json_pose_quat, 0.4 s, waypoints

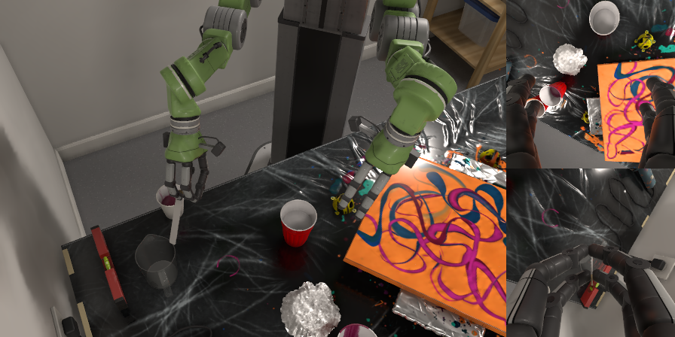R 670 -119 287, 44 14 -89, 90 -14 42, 0, tips 18 -9 146, 18 4 146, -18 8 147, -18 -6 147. L 586 244 376, 7 -14 -99, -95 29 -11, 126, tips 18 74 147, 18 -74 147, -18 -74 147, -18 74 147. Camera 1188 201 1152, -58 -19 -79, -32 95 1
{"right": {"position": [0.670, -0.119, 0.287], "rotation": [0.097, 0.724, 0.647, 0.217], "gripper": 0.000, "thumb": [0.018, -0.009, 0.146], "index": [0.018, 0.004, 0.146], "middle": [-0.018, 0.008, 0.147], "ring": [-0.018, -0.006, 0.147]}, "left": {"position": [0.586, 0.244, 0.376], "rotation": [0.012, 0.591, -0.802, 0.079], "gripper": 0.126, "thumb": [0.018, 0.074, 0.147], "index": [0.018, -0.074, 0.147], "middle": [-0.018, -0.074, 0.147], "ring": [-0.018, 0.074, 0.147]}}

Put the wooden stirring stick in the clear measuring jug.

{"right": {"position": [0.706, -0.156, 0.231], "rotation": [0.103, 0.728, 0.642, 0.215], "gripper": 0.001, "thumb": [0.018, -0.006, 0.145], "index": [0.018, 0.001, 0.144], "middle": [-0.018, 0.001, 0.144], "ring": [-0.018, 0.001, 0.144]}, "left": {"position": [0.587, 0.245, 0.376], "rotation": [0.013, 0.591, -0.802, 0.079]}}
